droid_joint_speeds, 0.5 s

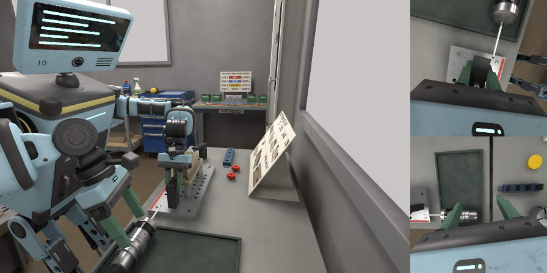R joints 120 71 -89 121 -98 79 40, 479 -329 191, 38 6 -92, 18 -98 1, 78. L joints 105 21 -89 101 -92 70 -11, 452 -23 91, 0 -34 -94, -100 1 0, 30. Torso joints 451. Base. Camera 714 -667 508, -21 93 -32, 98 21 -2

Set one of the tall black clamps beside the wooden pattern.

[0.00, 0.00, 0.00, 0.00, 0.00, 0.00, 0.00, 0.29, -0.02, 0.00, -0.01, 0.00, -0.03, -0.02, 0.00, 1.00, 0.000, 0.000, 0.000, 0.000]
